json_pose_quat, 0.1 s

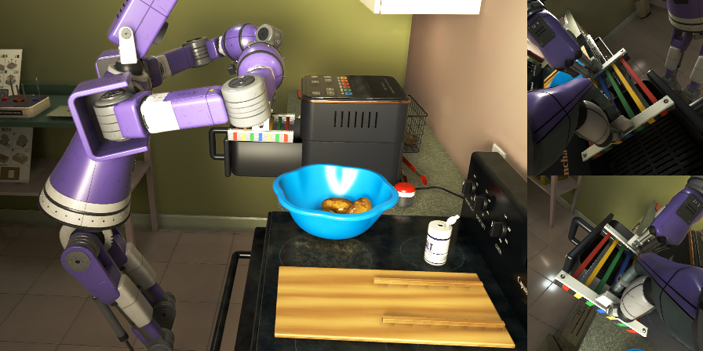R 411 33 232, 0 -19 -98, 21 96 -19, 2, tips 14 37 125, 23 54 126, 6 54 125, -10 43 56. L 449 197 230, 7 16 -98, 23 96 17, 2, tips 14 -38 124, 23 -54 125, 6 -54 125, -10 -43 55. Base. Camera 208 -1348 693, 14 90 -41, 99 -15 0
{"right": {"position": [0.411, 0.033, 0.232], "rotation": [0.011, 0.105, 0.990, -0.097], "gripper": 0.002, "thumb": [0.014, 0.037, 0.125], "index": [0.023, 0.054, 0.126], "middle": [0.006, 0.054, 0.125], "ring": [-0.010, 0.043, 0.056]}, "left": {"position": [0.449, 0.197, 0.230], "rotation": [0.024, 0.120, 0.989, 0.085], "gripper": 0.002, "thumb": [0.014, -0.038, 0.124], "index": [0.023, -0.054, 0.125], "middle": [0.006, -0.054, 0.125], "ring": [-0.010, -0.043, 0.055]}, "base": [0.000, 0.000, 0.000]}

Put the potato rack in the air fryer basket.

{"right": {"position": [0.427, 0.076, 0.232], "rotation": [0.012, 0.101, 0.990, -0.097], "gripper": 0.000, "thumb": [0.014, 0.055, 0.118], "index": [0.021, 0.041, 0.121], "middle": [0.006, 0.047, 0.120], "ring": [-0.010, 0.042, 0.056]}, "left": {"position": [0.464, 0.242, 0.232], "rotation": [0.024, 0.116, 0.989, 0.091], "gripper": 0.000, "thumb": [0.015, -0.056, 0.117], "index": [0.021, -0.045, 0.121], "middle": [0.005, -0.044, 0.121]}}
